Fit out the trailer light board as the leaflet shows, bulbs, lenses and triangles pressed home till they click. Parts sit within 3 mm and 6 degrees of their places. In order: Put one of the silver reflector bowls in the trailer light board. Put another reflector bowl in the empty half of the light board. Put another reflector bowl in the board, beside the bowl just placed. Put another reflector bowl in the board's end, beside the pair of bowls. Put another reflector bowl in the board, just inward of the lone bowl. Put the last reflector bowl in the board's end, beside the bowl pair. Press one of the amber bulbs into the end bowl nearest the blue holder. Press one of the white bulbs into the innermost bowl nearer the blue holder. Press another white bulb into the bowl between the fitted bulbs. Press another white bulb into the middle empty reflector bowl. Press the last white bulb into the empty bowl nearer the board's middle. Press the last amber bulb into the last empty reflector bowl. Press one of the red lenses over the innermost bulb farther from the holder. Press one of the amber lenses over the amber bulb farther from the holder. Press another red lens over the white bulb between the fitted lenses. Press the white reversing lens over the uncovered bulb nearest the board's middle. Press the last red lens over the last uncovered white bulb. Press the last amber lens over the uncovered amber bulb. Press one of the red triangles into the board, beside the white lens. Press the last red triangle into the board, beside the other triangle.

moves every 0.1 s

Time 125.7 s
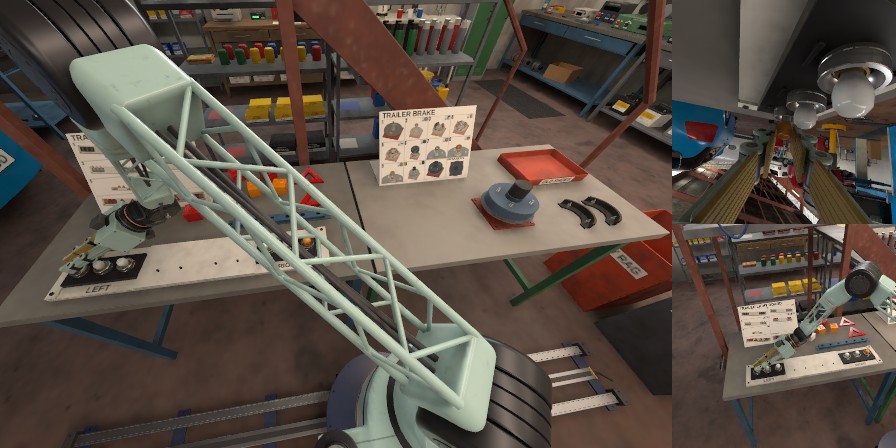C550 R297651337416541464539500408023e427521330

R500506500
R500505500
R500505500
R500506500
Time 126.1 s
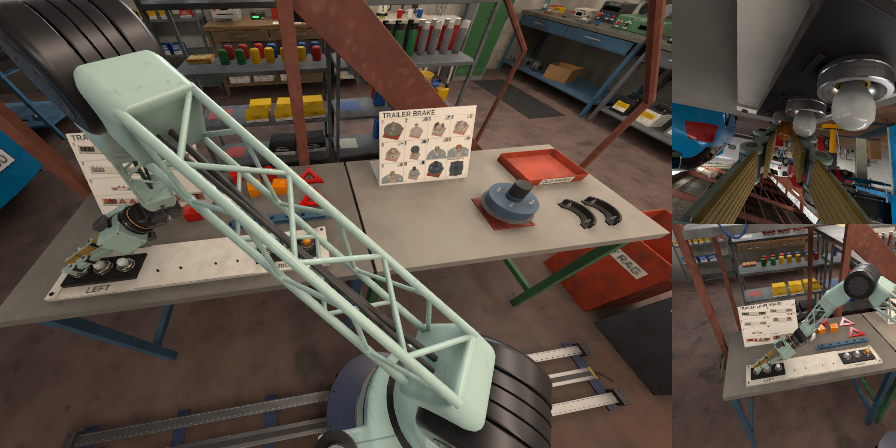C550 R297653337416540464539501408023e426523330

R500508500
R500510500
R500512500500500499500
R499514500
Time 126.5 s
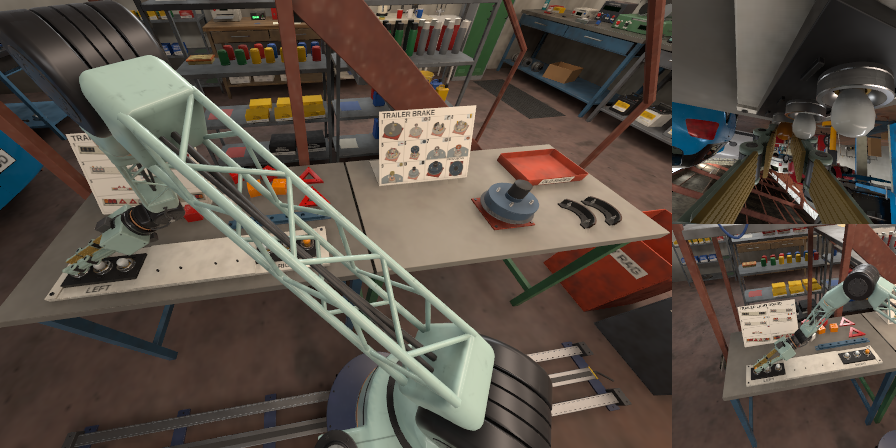C550 R297653338415538464539501408023e425524331

R499515499
R499501500500500499500
R499501500501500498500
hold
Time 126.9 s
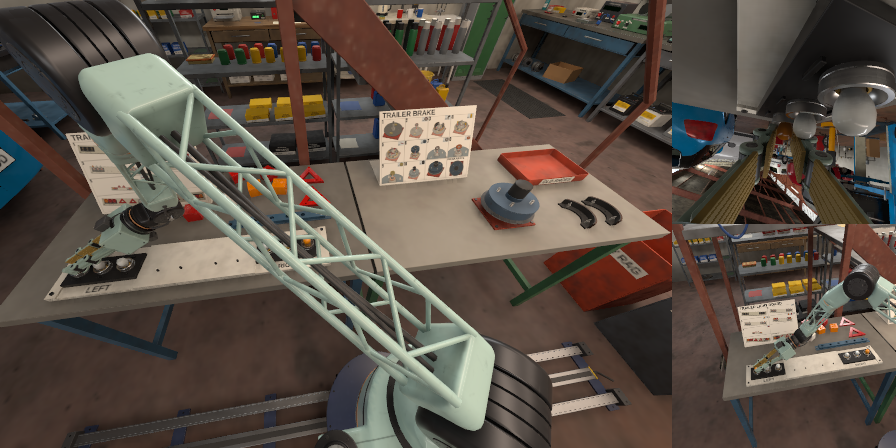C550 R297653337416539463540501408023e426524331

hold
R500501500499501501500
hold
R500500500
hold
R500500500500500500500
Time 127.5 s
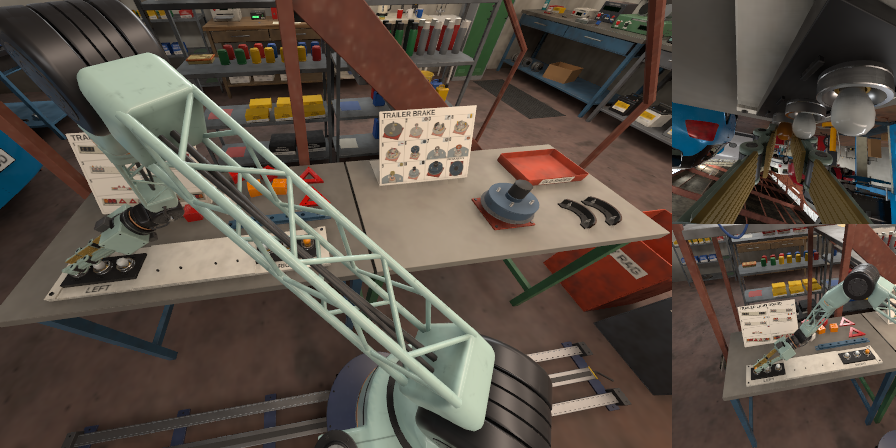C550 R297653337415539464539501408023e426523331

hold
R500500500500500500511
hold
hold
hold
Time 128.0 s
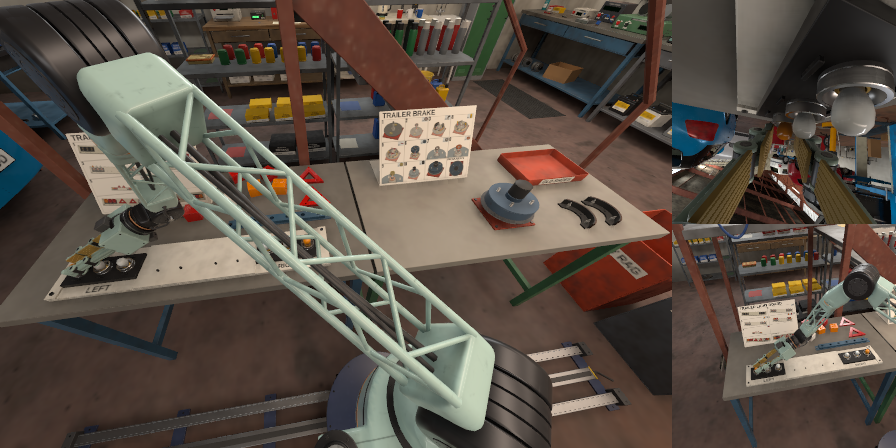C550 R297653337415539464539501408035e426523331

R500498500
R500492500500500499500
R501482501501499498500
R505468505503497498500
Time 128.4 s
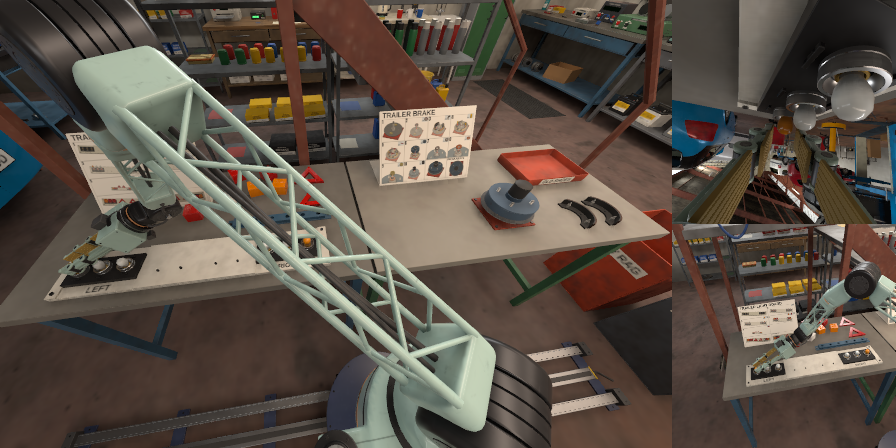C550 R297649337416540464540500408035e428520330

R512463512506494497500
R522473523511488497500
R529488532515483496533
R535498540518479496500
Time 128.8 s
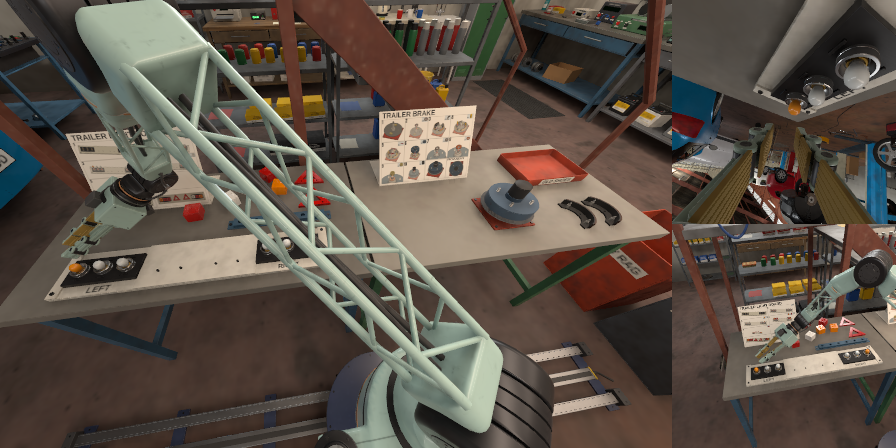C550 R306638346423549459553512416035e436511333

R539501541521477495500
R540503544523476493500
R540503543524476492500
R540503544525477490500
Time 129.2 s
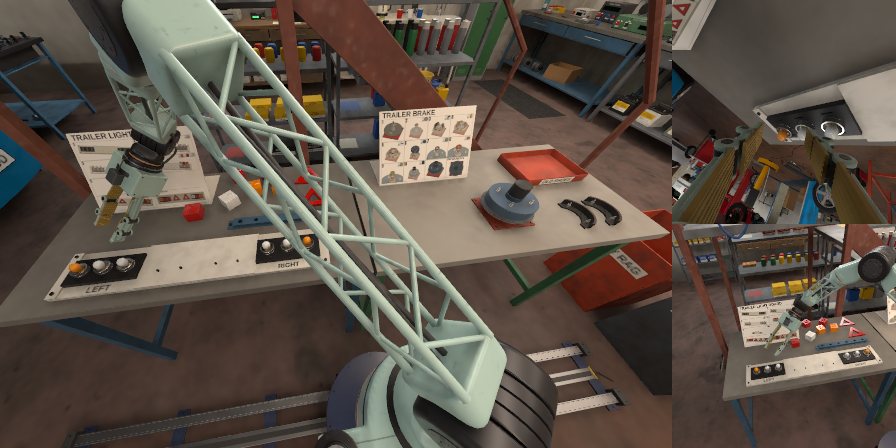C550 R323639364443569455579530446068e443510341

R540502543525477488500
R540502543526477486500
R540503544526478485500
R540502543526478483500
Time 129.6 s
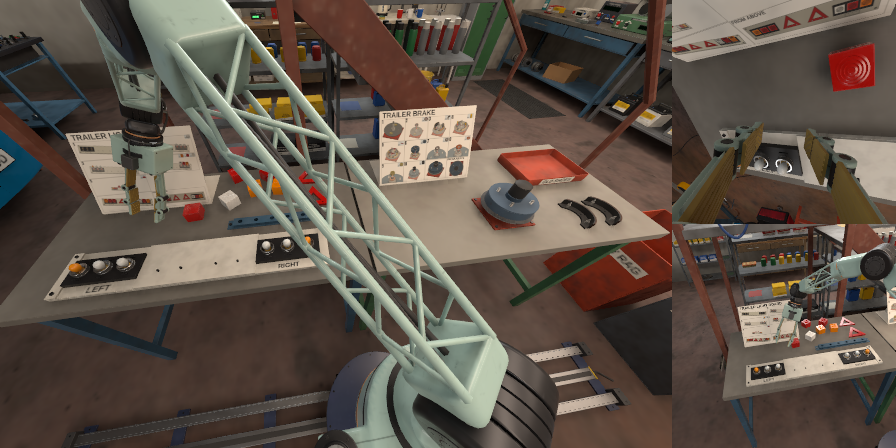C550 R340639382468589468595529487068e445508341

R540502544526479481500
R535509539524482482500
R528518532521485484500
R518522519514491489500
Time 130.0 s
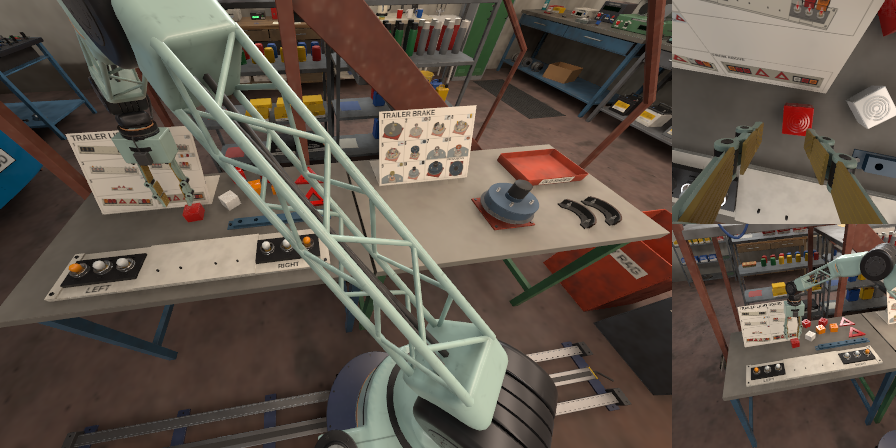C550 R355643399494600493598507519068e442508337

R508520508508496493500
R502512502
R499506500
hold
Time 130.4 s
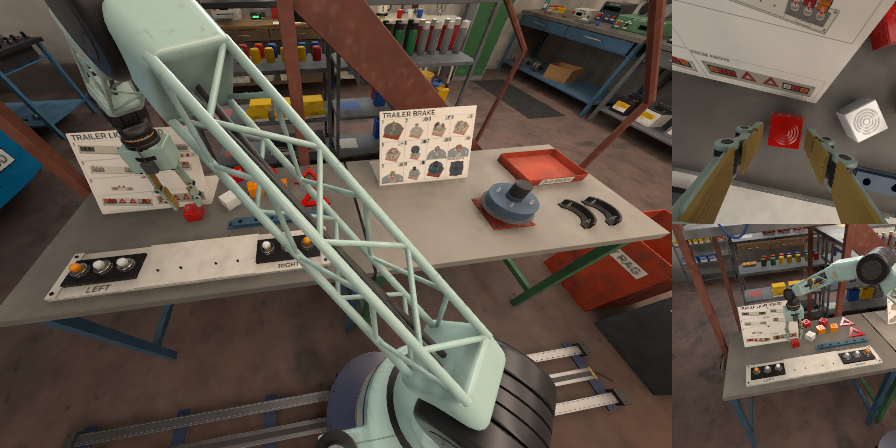C550 R357649401500600499597500523068e440510336

hold
R501509500
R502516500
R501521500
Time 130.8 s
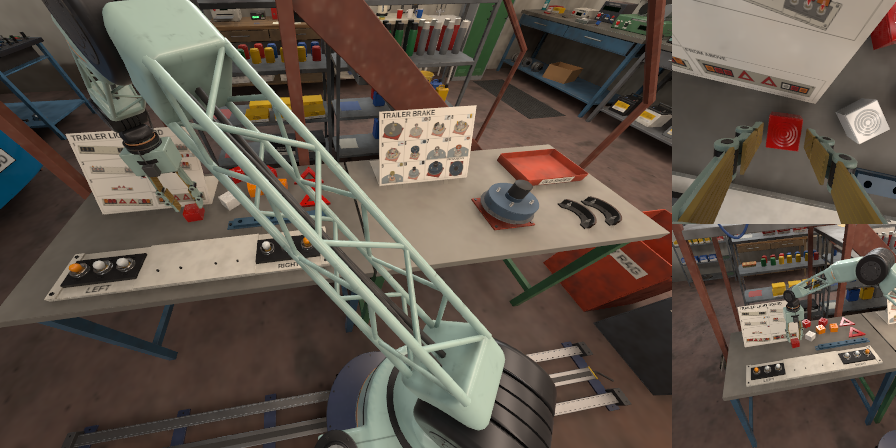C550 R357651401500600500597500523068e439511337

R501519499
R500513500
R500506500501499500478
hold
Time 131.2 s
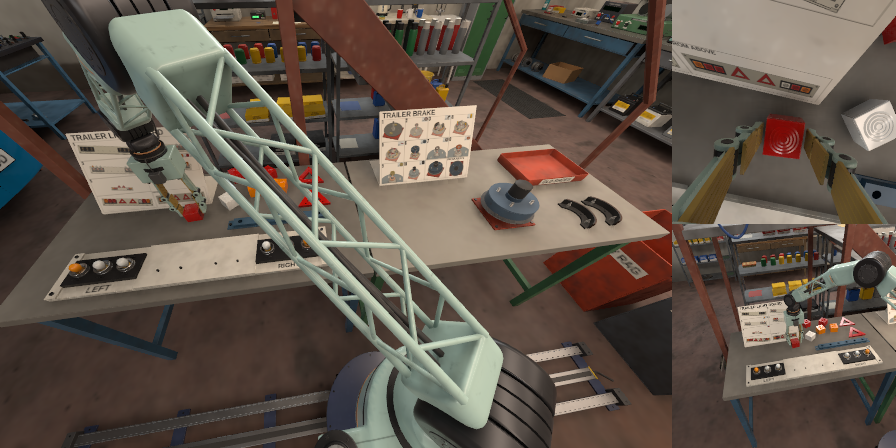C550 R357658401501600500597499523068e438514338

R500501500
hold
hold
hold
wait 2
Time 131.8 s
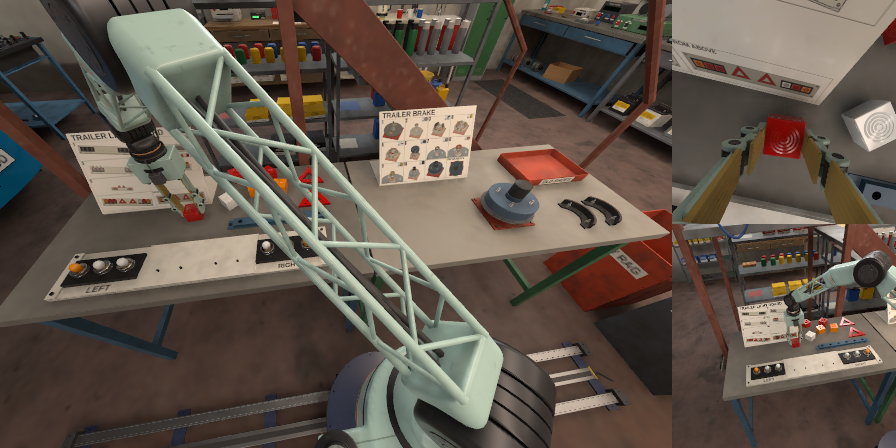C550 R357658401500600501597499524054e438514338

R499494497
R496487491500501500500
R489479477
R482476464500502500500
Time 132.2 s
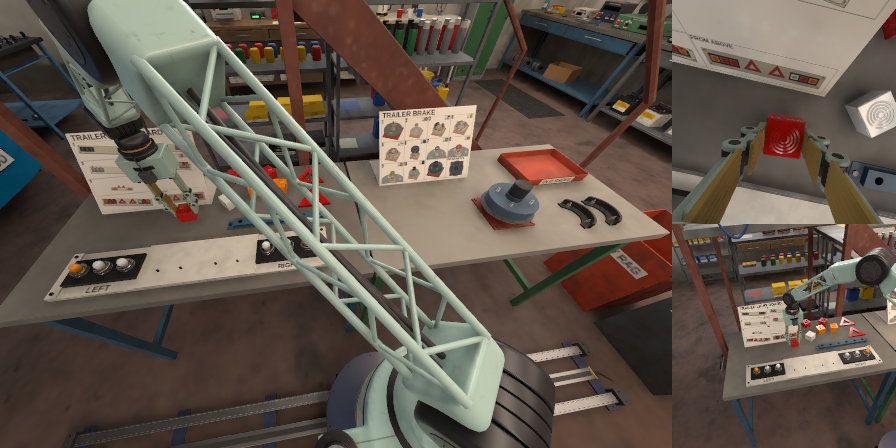C550 R354652394500600501597500522054e438510334

R477477453
R475479449500502499500
R474482448499502499500
R474482448499502500500
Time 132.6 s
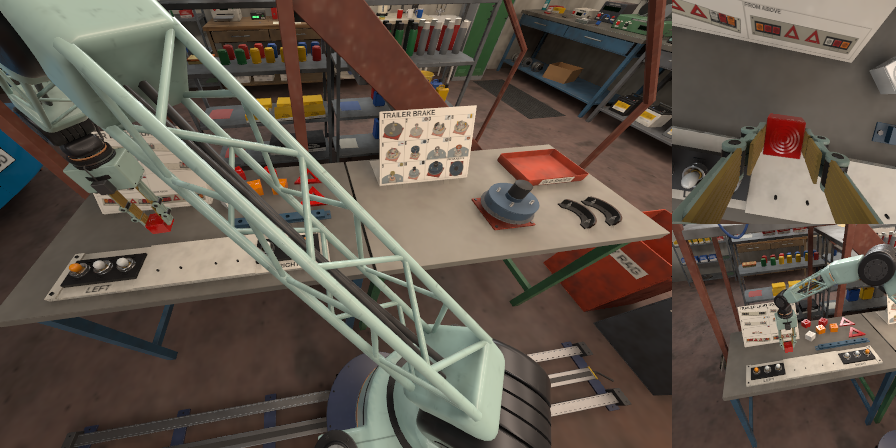C550 R343643372500600502598499519054e434504320

R474482447498502500500
R474482447498502500500
R474484447499502500500
R476488450499502500500
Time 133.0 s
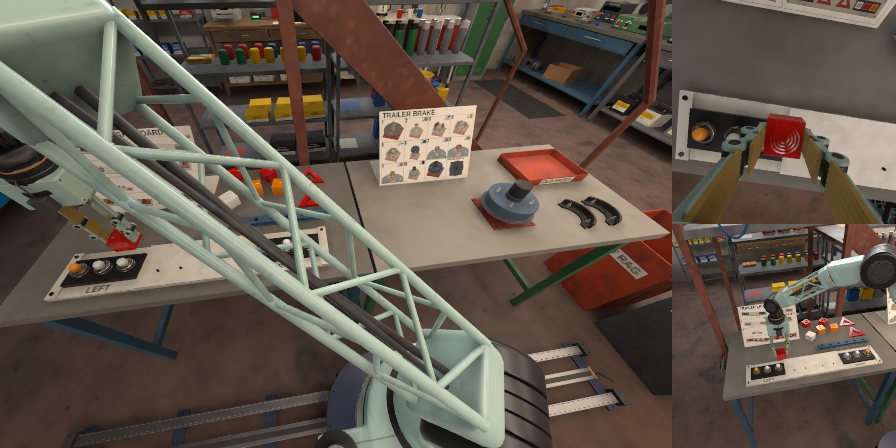C550 R332635349501600502599499516054e430500306

R481509462
R488531477
R495536490498501501500
R500524497
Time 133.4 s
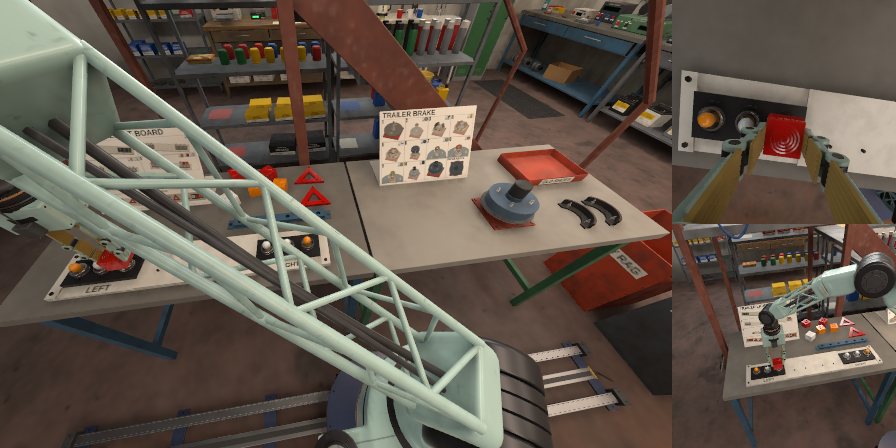C550 R328646340502600501599498514054e424505301

R501510501
hold
hold
hold
R500501500
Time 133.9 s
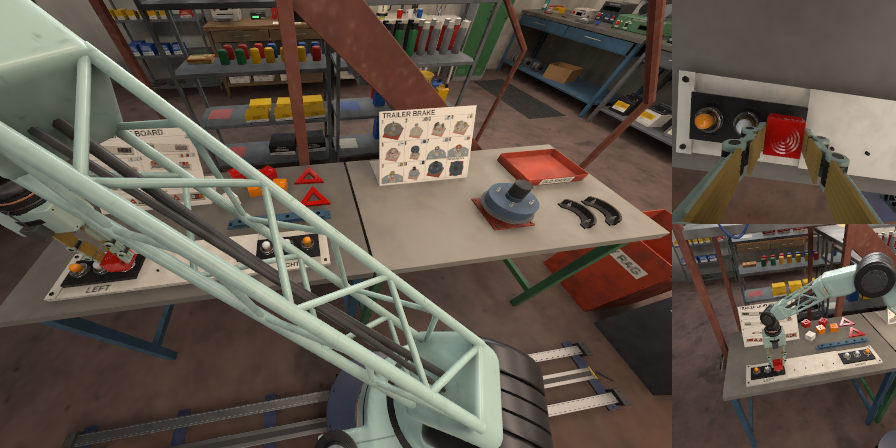C550 R328647341500600501599500514054e424505302

hold
R500502500500499500500
R501503500
R501505500
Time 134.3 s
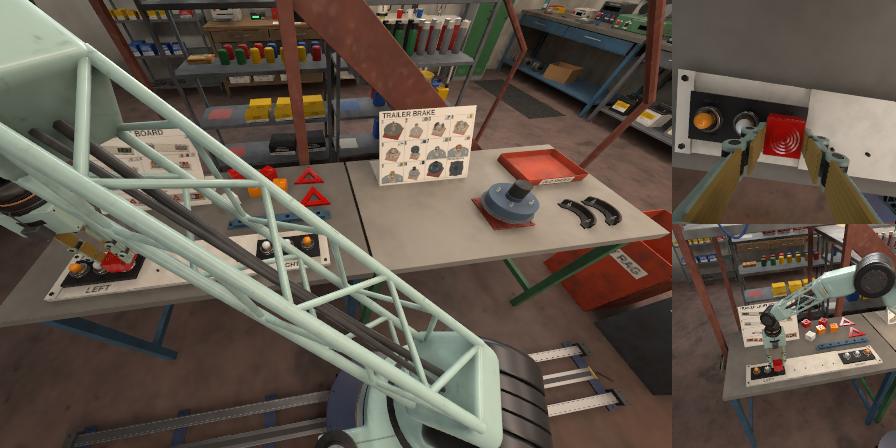C550 R328648340500600501599500515054e423506302

R500505500
R499505500
R500505500
R500505500
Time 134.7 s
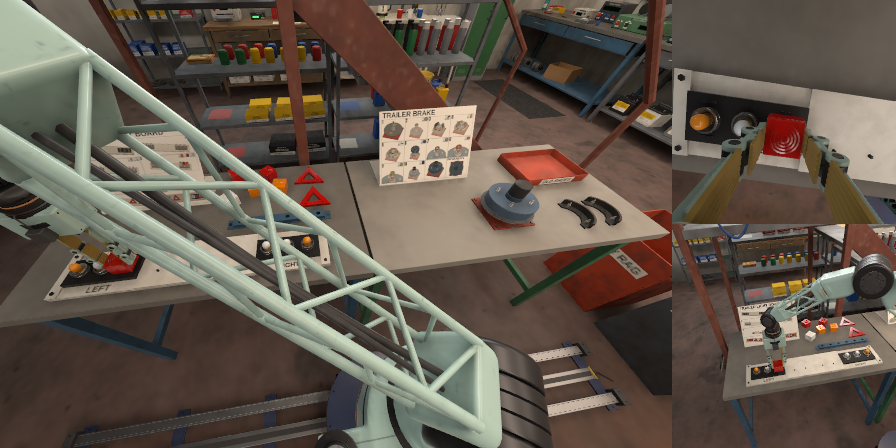C550 R328650340500600501599500515054e423507302

R500505500
R500505500
R500507500
R500509500
R500511500
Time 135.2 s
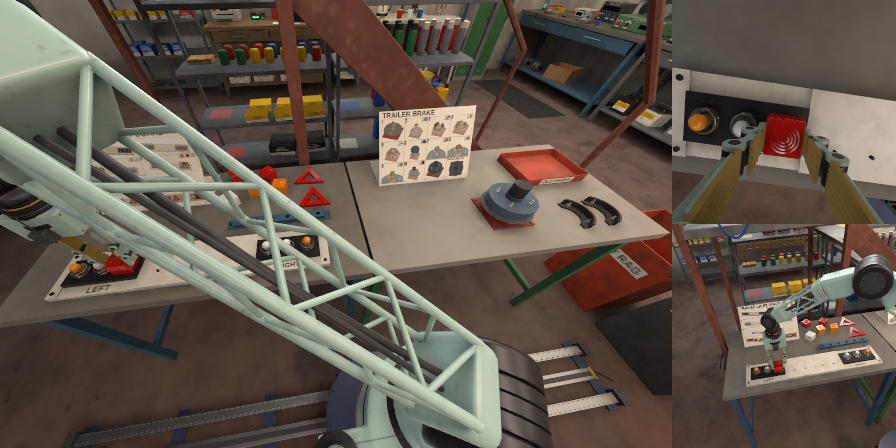C550 R328651341500600501599500515054e422507302

R500513500
R499501500
R500501500
hold
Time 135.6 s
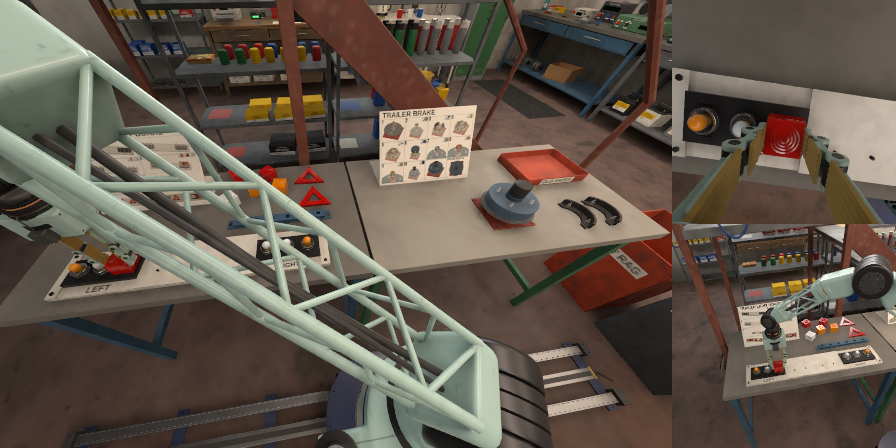C550 R328651341500600501599500515054e422507302

hold
hold
hold
R500499500
R500498500
hold
hold
R500500500
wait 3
R500500500500500500511
hold
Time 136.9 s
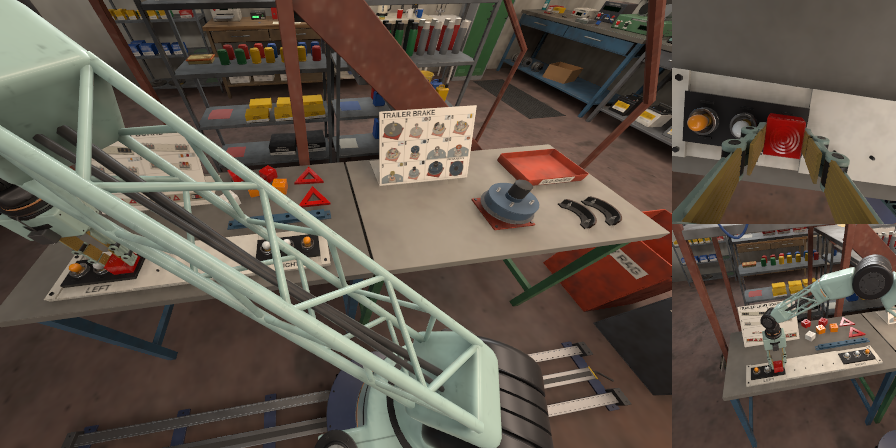C550 R328651341500600501599500515054e422507302

hold
hold
hold
hold
R500497500
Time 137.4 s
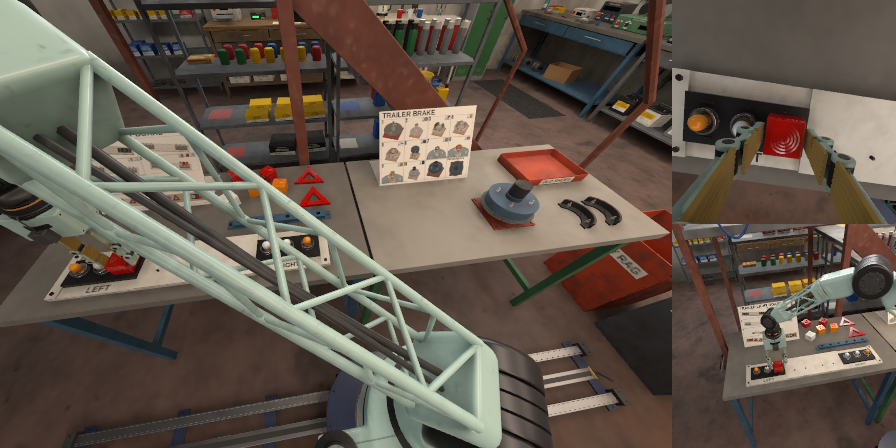C550 R328651341500600501599500515066e422507302

R500488500
R501475501
R504460505
R512457513
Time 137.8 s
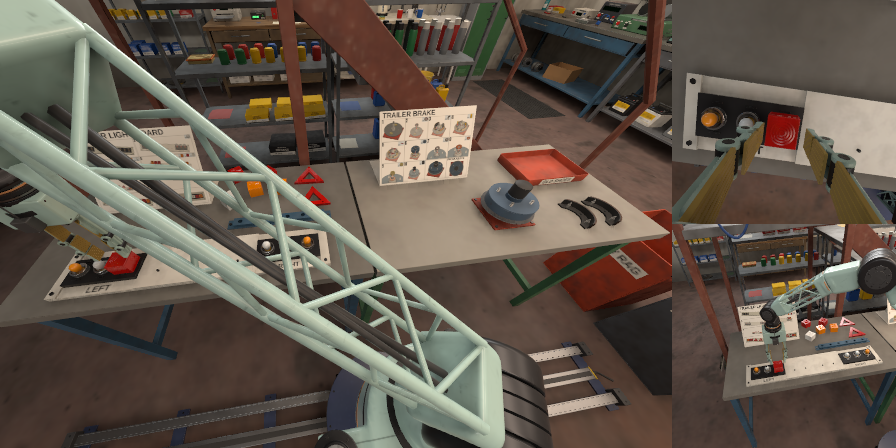C550 R329641341500600501599500515066e426502301

R525470528500498500500
R535488541499497500503
R540501548499497499503
R540506548500498499500
